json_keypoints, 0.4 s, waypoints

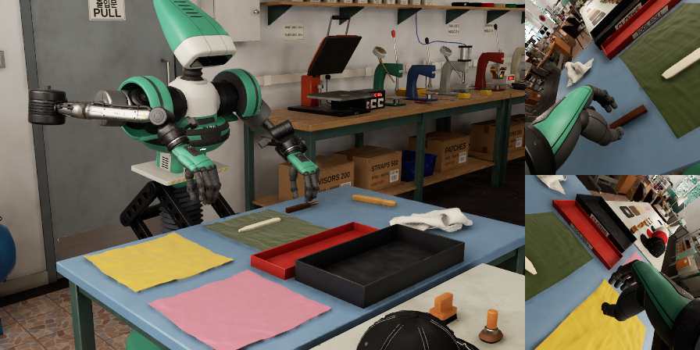R 439 -336 147, 0 1 -100, 98 17 0, 40, tips 15 20 124, 21 74 126, 4 74 126, -12 75 122, -27 77 109. L 407 121 44, 1 -1 -100, -99 13 -1, 39, tips 15 -20 124, 23 -74 125, 6 -74 125, -10 -40 66, -21 -39 59. Base. Camera 1519 -1347 555, -64 73 -23, 76 65 -1
{"right": {"points": [439.4, -336.7, 266.9, 410.1, -341.2, 146.9, 468.7, -330.9, 146.9], "thumb": [14.6, 19.9, 124.4], "index": [21.0, 74.3, 125.7], "middle": [4.1, 74.4, 125.6], "ring": [-12.4, 74.8, 121.8], "little": [-27.3, 76.6, 109.3]}, "left": {"points": [406.4, 122.4, 163.6, 378.3, 125.3, 43.3, 436.4, 117.6, 43.8], "thumb": [15.1, -20.4, 124.4], "index": [23.4, -73.8, 125.2], "middle": [6.0, -74.2, 125.3], "ring": [-9.8, -40.1, 66.0], "little": [-21.5, -39.0, 59.3]}, "base": [0.0, 0.0, 0.000]}

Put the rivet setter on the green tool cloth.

{"right": {"points": [439.3, -336.2, 266.2, 409.8, -340.3, 146.2, 468.7, -330.8, 146.2], "thumb": [14.6, 19.6, 124.4], "index": [20.9, 74.4, 125.9], "middle": [4.1, 74.5, 125.6], "ring": [-12.4, 74.6, 121.7], "little": [-27.3, 76.4, 109.3]}, "left": {"points": [406.7, 125.2, 140.8, 380.8, 128.0, 20.6, 434.3, 120.4, 21.1], "thumb": [15.1, -24.0, 123.9], "index": [23.9, -71.7, 125.1], "middle": [6.0, -71.7, 124.8], "ring": [-9.8, -40.2, 64.6], "little": [-20.7, -38.8, 59.4]}}
